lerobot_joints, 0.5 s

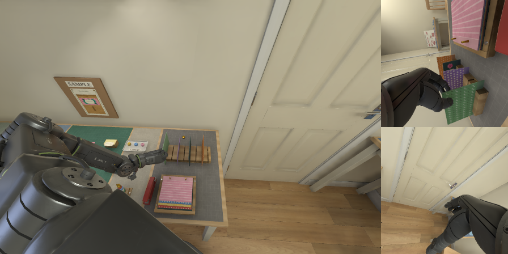R joints 30 115 -8 116 107 -66 22, 404 -400 543, 0 0 -100, 100 0 0, 81, tips 13 -10 103, 18 89 104, 3 90 105, -11 90 102, -24 88 86. L joints 27 81 -93 101 -95 -40 101, 393 397 102, 78 29 -56, -42 90 -12, 13, tips 13 -27 104, 20 -52 105, 5 -52 105, -8 -34 55, -18 -32 50. Torso joints 868. Base. Head 33 46. Camera 120 44 739, 58 38 -72, 54 -84 0
{"right_j1.pos": 30.3, "right_j2.pos": 114.7, "right_j3.pos": -8.0, "right_j4.pos": 116.3, "right_j5.pos": 106.9, "right_j6.pos": -66.4, "right_j7.pos": 22.5, "right_grip.pos": 100, "right_thumb_x.pos": 12.5, "right_thumb_y.pos": -10.4, "right_thumb_z.pos": 103.3, "right_index_x.pos": 17.8, "right_index_y.pos": 89.0, "right_index_z.pos": 104.3, "right_middle_x.pos": 3.3, "right_middle_y.pos": 89.6, "right_middle_z.pos": 105.3, "right_ring_x.pos": -10.5, "right_ring_y.pos": 89.9, "right_ring_z.pos": 102.2, "right_little_x.pos": -23.7, "right_little_y.pos": 87.8, "right_little_z.pos": 85.8, "left_j1.pos": 27.3, "left_j2.pos": 81.1, "left_j3.pos": -92.9, "left_j4.pos": 100.8, "left_j5.pos": -94.8, "left_j6.pos": -40.0, "left_j7.pos": 100.8, "left_grip.pos": 16, "left_thumb_x.pos": 12.7, "left_thumb_y.pos": -26.5, "left_thumb_z.pos": 104.4, "left_index_x.pos": 20.2, "left_index_y.pos": -52.3, "left_index_z.pos": 105.2, "left_middle_x.pos": 5.2, "left_middle_y.pos": -52.2, "left_middle_z.pos": 105.1, "left_ring_x.pos": -7.9, "left_ring_y.pos": -33.8, "left_ring_z.pos": 54.9, "left_little_x.pos": -17.9, "left_little_y.pos": -32.5, "left_little_z.pos": 49.8, "t1.pos": 867.9, "forward.pos": 0.0, "left.pos": 0.0, "turn_left.pos": 0.0, "pan.pos": 32.8, "tilt.pos": 46.0}

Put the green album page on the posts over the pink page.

{"right_j1.pos": 30.2, "right_j2.pos": 114.7, "right_j3.pos": -8.0, "right_j4.pos": 116.3, "right_j5.pos": 106.9, "right_j6.pos": -66.4, "right_j7.pos": 22.5, "right_grip.pos": 100, "right_thumb_x.pos": 12.5, "right_thumb_y.pos": -10.3, "right_thumb_z.pos": 103.3, "right_index_x.pos": 17.8, "right_index_y.pos": 89.0, "right_index_z.pos": 104.3, "right_middle_x.pos": 3.3, "right_middle_y.pos": 89.6, "right_middle_z.pos": 105.3, "right_ring_x.pos": -10.6, "right_ring_y.pos": 89.9, "right_ring_z.pos": 102.2, "right_little_x.pos": -23.7, "right_little_y.pos": 87.8, "right_little_z.pos": 85.8, "left_j1.pos": 27.6, "left_j2.pos": 80.2, "left_j3.pos": -92.7, "left_j4.pos": 99.4, "left_j5.pos": -95.3, "left_j6.pos": -39.5, "left_j7.pos": 101.6, "left_grip.pos": 0, "left_thumb_x.pos": 12.8, "left_thumb_y.pos": -34.9, "left_thumb_z.pos": 104.5, "left_index_x.pos": 20.2, "left_index_y.pos": -42.8, "left_index_z.pos": 105.3, "left_middle_x.pos": 5.2, "left_middle_y.pos": -42.6, "left_middle_z.pos": 105.1, "left_ring_x.pos": -7.9, "left_ring_y.pos": -33.8, "left_ring_z.pos": 55.0, "left_little_x.pos": -17.4, "left_little_y.pos": -32.4, "left_little_z.pos": 49.5, "t1.pos": 867.9, "forward.pos": 0.0, "left.pos": 0.0, "turn_left.pos": 0.0, "pan.pos": 32.8, "tilt.pos": 46.0}
